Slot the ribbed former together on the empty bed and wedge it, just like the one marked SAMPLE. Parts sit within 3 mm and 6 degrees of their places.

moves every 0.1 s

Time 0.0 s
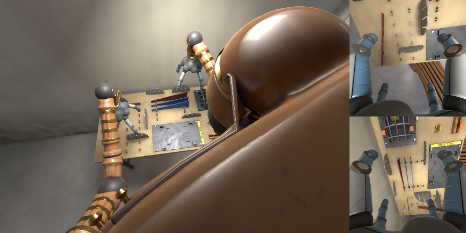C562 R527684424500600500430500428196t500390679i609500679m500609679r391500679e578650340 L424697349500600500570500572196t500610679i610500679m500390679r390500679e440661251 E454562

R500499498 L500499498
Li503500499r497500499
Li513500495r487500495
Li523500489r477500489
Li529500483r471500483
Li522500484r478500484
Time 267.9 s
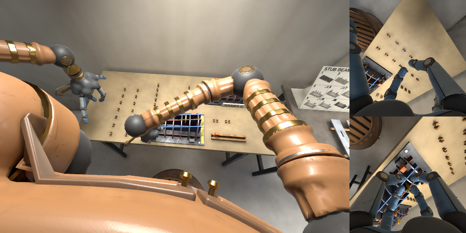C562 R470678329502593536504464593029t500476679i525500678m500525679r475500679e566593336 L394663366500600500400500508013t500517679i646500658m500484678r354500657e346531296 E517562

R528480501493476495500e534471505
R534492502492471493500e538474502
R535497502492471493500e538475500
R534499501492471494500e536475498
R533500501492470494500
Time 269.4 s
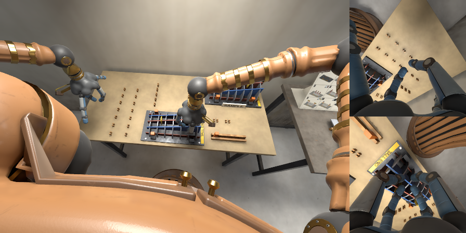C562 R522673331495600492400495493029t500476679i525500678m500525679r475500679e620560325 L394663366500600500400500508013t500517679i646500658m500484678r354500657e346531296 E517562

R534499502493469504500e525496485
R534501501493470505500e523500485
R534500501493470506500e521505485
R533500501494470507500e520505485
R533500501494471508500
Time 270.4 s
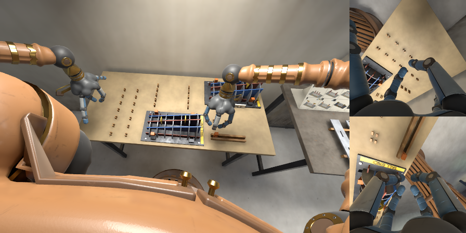C562 R558674333493592461469461413029t500476679i525500678m500525679r475500679e642566308 L393663366500600500400500508013t500517679i646500658m500484678r354500657e345531296 E517562

R524523501495478507500e500521499
R516535500497486504500e494526503
R508538499499493502500e492526504
R502532499e492521504
R500521499e493514504
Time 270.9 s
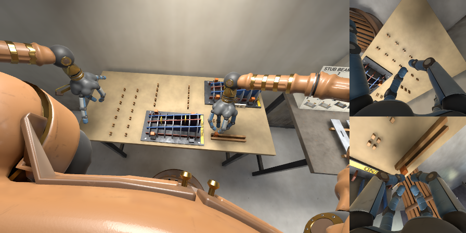C562 R566690334496589454493454411029t500476679i525500678m500525679r475500679e641578308 L393663366500600500400500508013t500517679i646500658m500484678r354500657e345531296 E517562

R500511498
R501504498
hold
hold
hold
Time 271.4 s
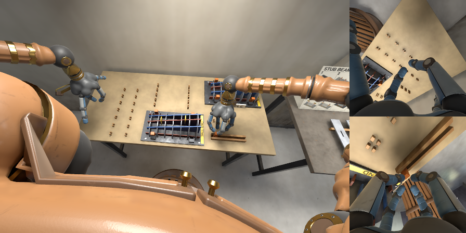C562 R566693333496589455493455411029t500476679i525500678m500525679r475500679e640580308 L393663366500600500400500508013t500517679i646500658m500484678r354500657e345531296 E517562

R501504499
R501510498
R500516497
R500518497
R501515498501500499500e494508504
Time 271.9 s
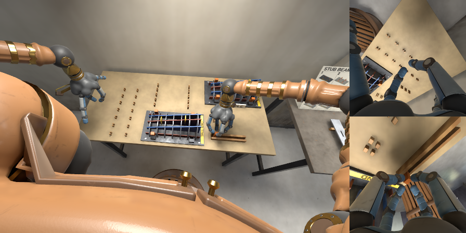C562 R566699333496589455493455411029t500476679i525500678m500525679r475500679e639584308 L393663366500600500400500508013t500517679i646500658m500484678r354500657e345531296 E517562

R501510499e495504504
R500505499e497503502
hold
hold
Rm500499499
Rt500502500i498500500r503500500
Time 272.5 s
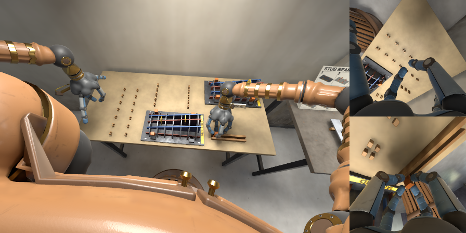C562 R566702333497590456493455411030t500476679i525500678m500525679r475500679e638585308 L393663366500600500400500508013t500517679i646500658m500484678r354500657e345530296 E517562

Rt500505500i496500500r505500500
R501500499m500499500
Rt500505500i496500500r505500500
Rt500505500i496500500m500499500r505500500
R500500499t500505500i496500500r500500499
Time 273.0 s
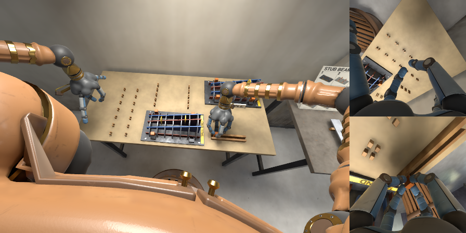C562 R566702333497590456493456411023t500483679i520500679m500525679r480500680e638585308 L393663366500600500400500508013t500517679i646500658m500484678r354500657e345530296 E517562

Rt500505500i500501500
Rt500505500
Rt500505500
Rt500505500
Rt500504497i493500496m500492496r506499497
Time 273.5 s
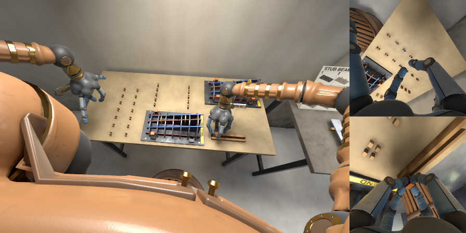C562 R566703333497590456493456411017t500489679i520500679m500526680r479501678e638585308 L393663366500600500400500508013t500517679i646500658m500484678r354500657e345530296 E517562

Rt500514490i477499487m500475486r522499488
Rt500524482i465499475m500461474r534500476
R501498499t500527480i462500472m500459471r537501472
R501496499
R501489499r536501473
